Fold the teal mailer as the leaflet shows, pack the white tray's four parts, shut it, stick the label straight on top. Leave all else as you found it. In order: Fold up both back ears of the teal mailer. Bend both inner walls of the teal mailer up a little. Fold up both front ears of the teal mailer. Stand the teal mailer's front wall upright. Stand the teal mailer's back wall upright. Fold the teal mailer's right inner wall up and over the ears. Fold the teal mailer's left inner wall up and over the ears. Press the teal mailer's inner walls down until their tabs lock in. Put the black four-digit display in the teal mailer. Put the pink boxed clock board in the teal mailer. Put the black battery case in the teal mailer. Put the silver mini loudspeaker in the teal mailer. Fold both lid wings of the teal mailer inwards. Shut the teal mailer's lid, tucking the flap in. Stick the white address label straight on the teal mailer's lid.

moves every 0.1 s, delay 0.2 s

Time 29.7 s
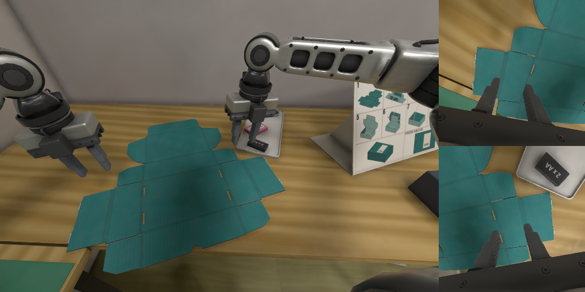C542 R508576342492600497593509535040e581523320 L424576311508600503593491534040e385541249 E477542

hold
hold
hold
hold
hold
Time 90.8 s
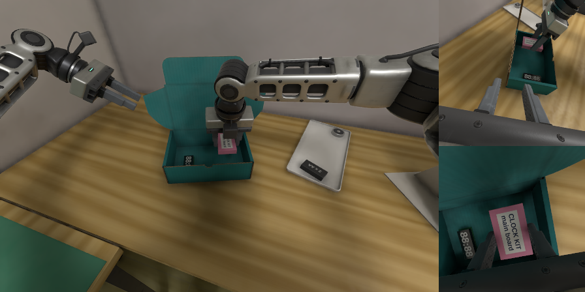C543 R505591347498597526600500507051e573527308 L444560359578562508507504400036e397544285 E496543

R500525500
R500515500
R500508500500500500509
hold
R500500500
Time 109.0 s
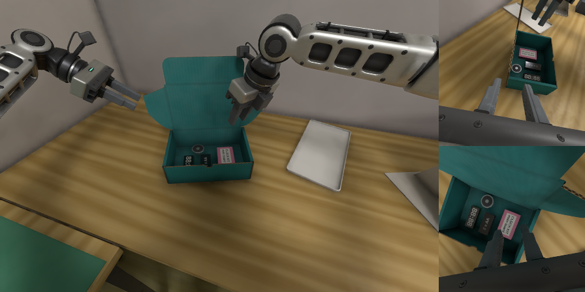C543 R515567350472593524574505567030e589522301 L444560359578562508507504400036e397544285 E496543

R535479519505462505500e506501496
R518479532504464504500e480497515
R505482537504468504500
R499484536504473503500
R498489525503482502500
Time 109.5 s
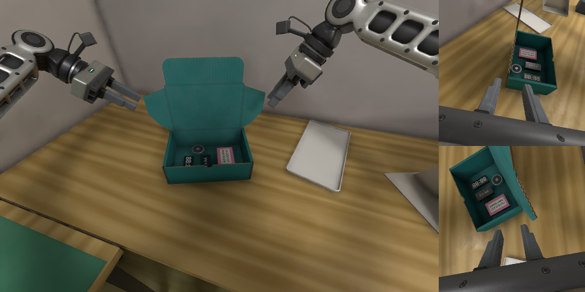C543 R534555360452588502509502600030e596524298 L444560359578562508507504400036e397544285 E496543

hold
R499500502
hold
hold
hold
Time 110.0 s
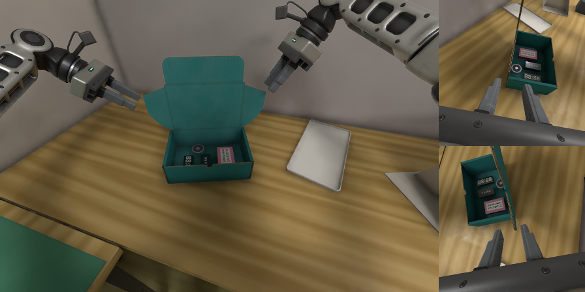C543 R534553366450587497493500600030e586523303 L444560359578562508507504400036e397544285 E496543

R493512500 L511508503498500500500
R487523499500499500500 L521515506497500499500
R486526500 L523518506497500499500
R488520500500500500470 L518515503498500500464
R492513499 L512509501
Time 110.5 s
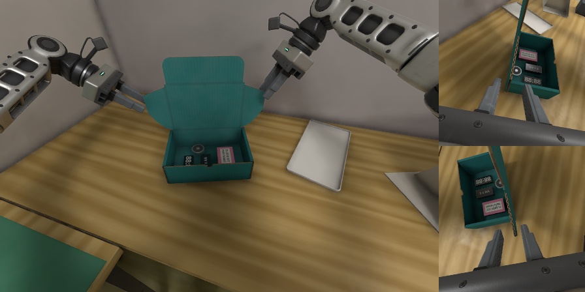C543 R530560366450587496493500600030e585527303 L450565361579561506507500400036e401546287 E496543

R496507499500502500500 L506505500500499500500
R499504498500508500500 L503503498500492500500
R499504495500515500500e520499490 L504504495500485500500
R498504492499522500500 L505504492500478500500
R497504490499526500500 L506504491499474500500
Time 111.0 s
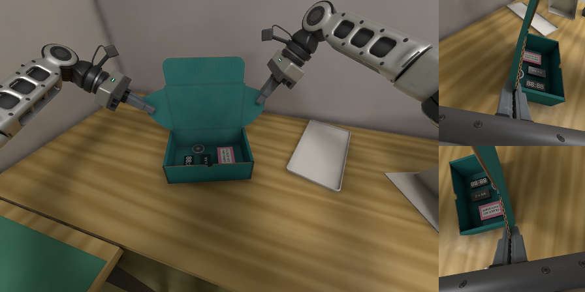C543 R528563365450587503504499600002e590528302 L453567360578561515518501402002e397550283 E496543

R496504490499529500500 L507504491499471500500e472500469
R495504490499531500500 L508504491499470501500
R493504490499531500500 L509504491499470501500
R492504490499531500500 L510505491498470501500
R492504491500531500500e501488498 L511505491499470500500
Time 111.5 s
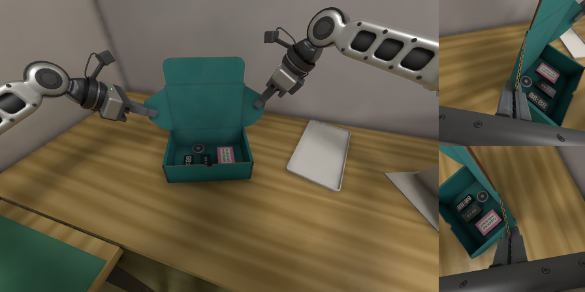C543 R526563360458586528554499584002e600526295 L455566356559561553566501425002e384549268 E496543

R491504491500530500500 L511506492500471500500
R490504492500530501500 L512506494500471500500
R490504493500530501500 L512506495500471500500
R489505494501530501500 L512506496500472499500
R490505495501528501500 L511506497501473499500
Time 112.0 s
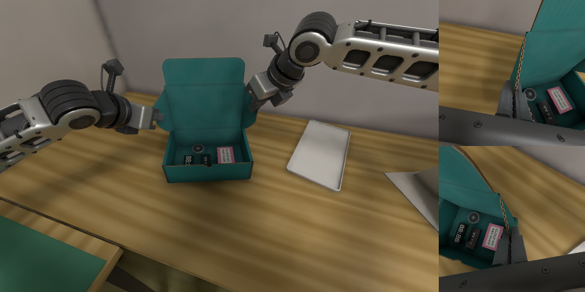C543 R522563355479584549591499542002e598521296 L461567352522558579596502472002e388553273 E496543

R491505495502524502500 L509506497502476498500
R493506495504519502500 L508507497504481498500
R496508493508512502500 L505509495508488499500
R498510491511506502500e499504501 L502510494511495500500
R500512490514502501500e505506499 L501512492514499501500
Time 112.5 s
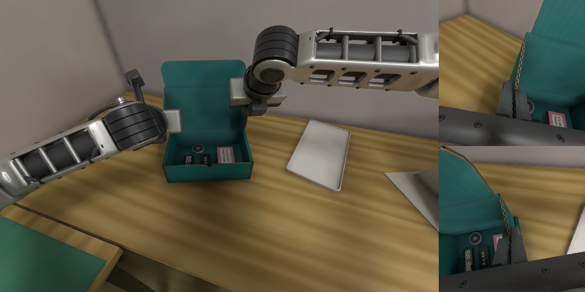C543 R518565352498578562600500504002e589520301 L465568349491549587599499511002e403561283 E496543

R501514489516500501500e505510499 L500513491516500501500
R501515489517499501500e503513500 L500514491516501502500
R501515490516499501500 L500513492516502502500
R501514492514498500500 L499512493513502502500
R501511494510498500500 L500509495510502502500
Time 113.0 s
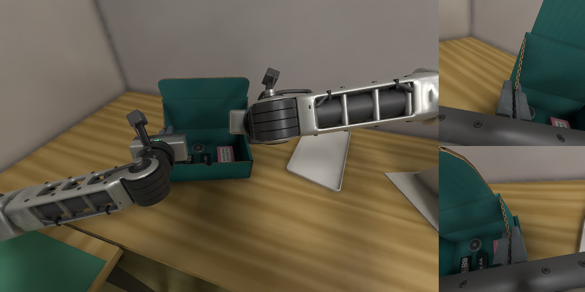C543 R518570346496554584600501503002e591526301 L465573345491518598599498510002e400569275 E496543

R501507496505499500500 L500506497505501501500
hold
hold
R500502499498500500523
R500501496
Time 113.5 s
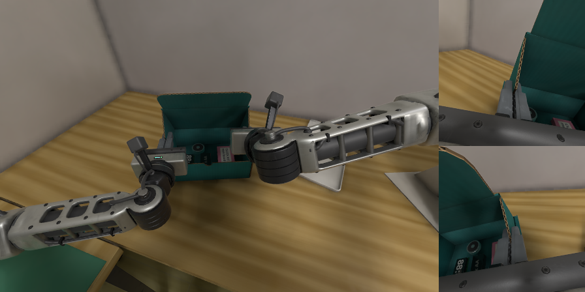C543 R518572345495544590600501505002e590529301 L465575343492507599600499508002e399571272 E496543

R502492485
R505482475498498499500
R510475478493489493500e524475483
R514473488487479487500e541465467
R514474497484473484500e542467460
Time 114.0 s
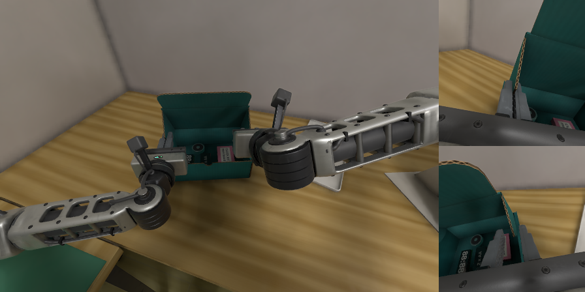C543 R520567336491550586599497512025e595525298 L465576343492508599600499508002e399571272 E496543

R513478503483472484500e533472462
R511479507483472484525e519474472
R508478508483472484500e505479486
R504476509482471483500e492482501
R497474510481469481500
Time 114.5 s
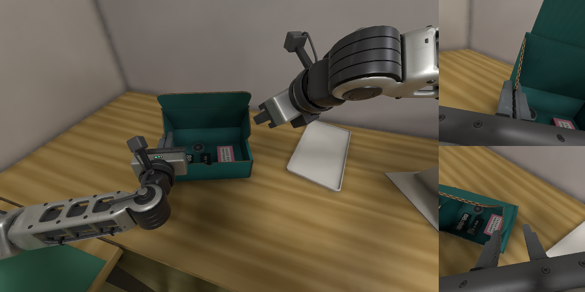C543 R527554338473577558577481561050e609510282 L465575343492508599600499508002e399571272 E496543

R490471512480467480500
R485470513480467481500
R481475513481469483500
R479481512483471484500
R469492512486476486500
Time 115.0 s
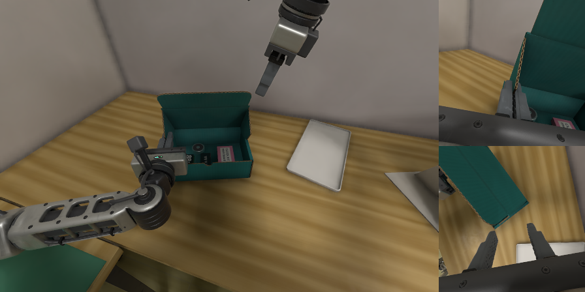C543 R523540344481597516530490595050e594501292 L465575343492508599600499508002e399571272 E496543

R456504513489481489500
R454516511493487492500e429508512
R462524506e453510506
R477522503501499499500
R490513502501500500500
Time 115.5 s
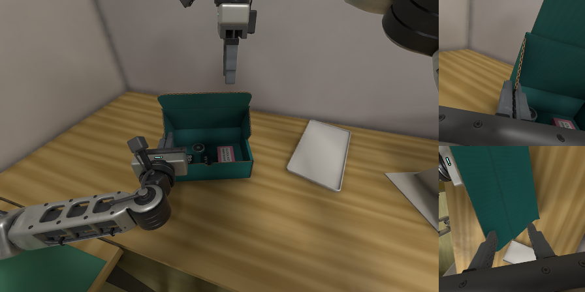C543 R503541349500600490494510599050e555501304 L465576343492508599600499508002e399571272 E496543

hold
hold
hold
hold
R501503495500499500500
R501508490500498500500
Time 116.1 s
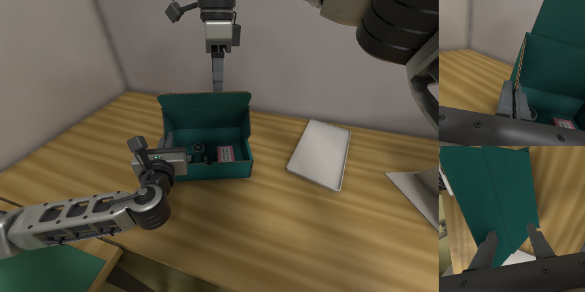C543 R499545350500600491494509599050e549503305 L465575343492508599600499508002e399571272 E496543

R501511488
R500514489
R500518491
R500521493499500500507
R500522494500500500500
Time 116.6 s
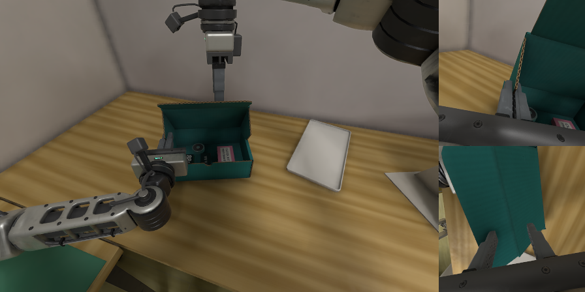C543 R499550344501600491492509599050e556504305 L465576343492506599600499508002e399571272 E496543

R501521494500500500505
R500521499e504506502
R500522504
R500519507
R500516508501500499493
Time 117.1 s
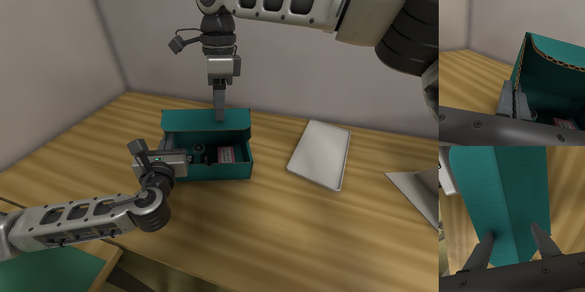C543 R499559343500600491493509599062e558508307 L465576343493507600600499508002e399571272 E496543

R500514507
R500512505
R500508504
hold
hold
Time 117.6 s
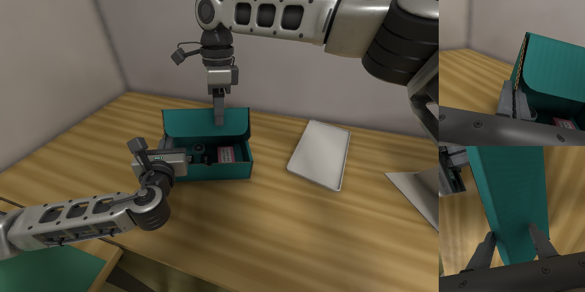C543 R499564346501600491493509599055e556510307 L465576343492508599600499508002e399571272 E496543

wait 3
L500500500499499500520
L500500497
L501498483e498500498
L500496470498502501500e492499493
L492495473489511505500e470479484
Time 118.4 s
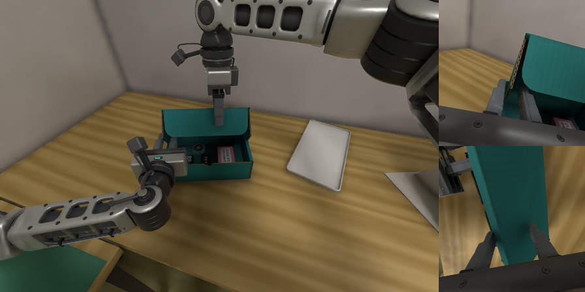C543 R499564346501600491493509599055e556511307 L465575340492509599600499508022e399571272 E496543

L483497483479521510500e450453474
L481498494476524510500
L484501501478522509500
L485502505480520508500
L486502506481520508500
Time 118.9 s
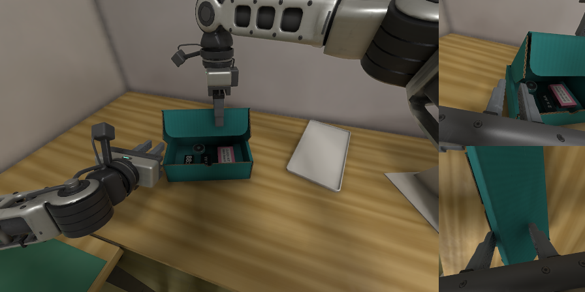C543 R499564346501600491493509599055e556511307 L458574332519540590596510475022e380551260 E496543

L492502507483523509500
L497504508485525511500
L499505509486527512500
L501506509486530513500
L504506510485532514500
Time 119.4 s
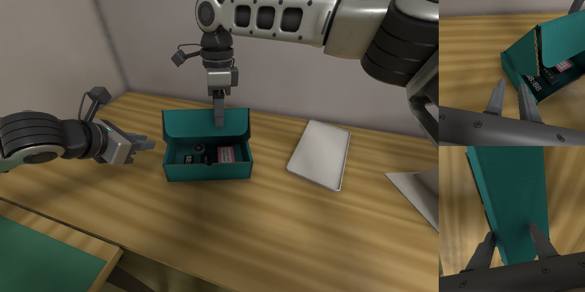C543 R499564346501600491493509599055e556511307 L454575337541568560574514434022e376536258 E496543

L505507510485535516540
L506508510484539517540
L507510509484539516540
L512515509490526510518
L515520508496510505500
